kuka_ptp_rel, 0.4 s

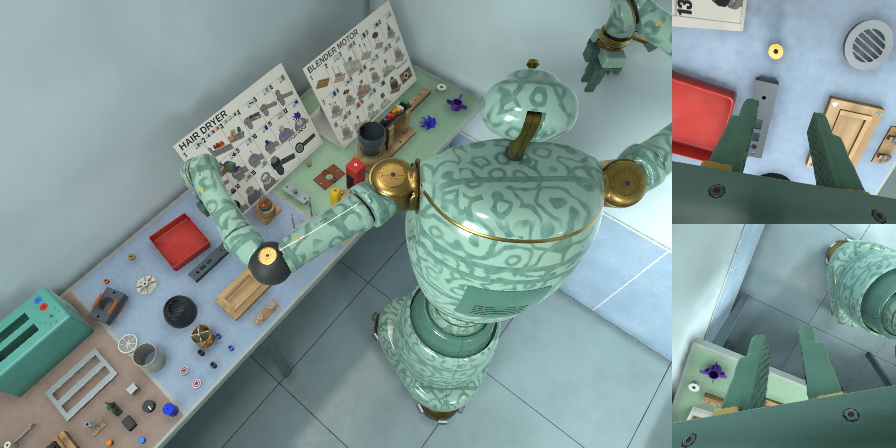R joints 134 59 -94 113 -113 135 -82, 399 -278 1162, 0 0 -100, -100 1 0, 25. L joints 106 130 -92 97 126 -115 -35, 127 676 961, 0 -2 -100, -65 -76 1, 41. Torso joints 294. Base. Camera -517 327 2029, 50 4 -86, 1 -100 -4

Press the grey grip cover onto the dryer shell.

R: PTP_REL {A1 0.03, A2 0.02, A3 -0.01, A4 -0.05, A5 -0.02, A6 0.04, A7 -0.09}
L: PTP_REL {A1 9.17, A2 -1.35, A3 -5.98, A4 -20.12, A5 -8.18, A6 2.32, A7 -19.52}
